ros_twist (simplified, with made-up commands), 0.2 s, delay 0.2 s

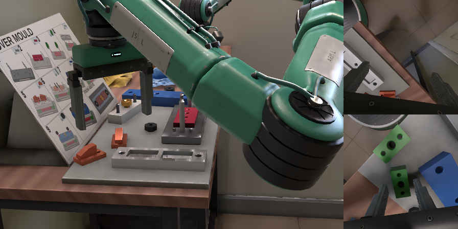R 475 -49 907, 0 1 -100, 30 95 1, 46. L 377 543 1025, 0 0 -100, 56 83 0, 110. Base. Camera -40 1187 1298, 41 -85 -34, -91 -42 -3

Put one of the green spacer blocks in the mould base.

right_twist: {linear: {x: 0.001, y: -0.001, z: -0.006}, angular: {x: 0.00, y: 0.00, z: 0.00}}
right_gripper: {position: 0.046}
left_twist: {linear: {x: 0.000, y: 0.000, z: 0.000}, angular: {x: 0.00, y: 0.00, z: 0.00}}
left_gripper: {position: 0.110}
cmd_vel: {linear: {x: 0.000, y: 0.000}, angular: {z: 0.00}}
